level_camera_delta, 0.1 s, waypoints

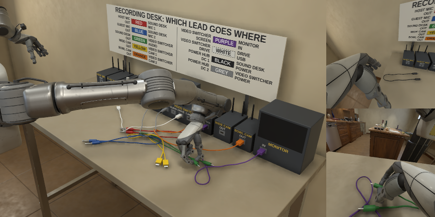R 116 721 979, 22 90 -37, -86 0 -52, 0, tips 18 40 122, 19 62 123, 7 47 69, -11 45 61. L -613 516 1578, 42 91 -2, -6 0 -100, 104, tips 9 10 133, 25 -112 135, 6 -113 135, -11 -113 131. Base. Camera 1609, 0 45 89, 100 0 0

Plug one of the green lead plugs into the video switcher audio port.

R484452528501479500501t501511496i502489495m500501499r499502498 L500500500500501500500 B500500500
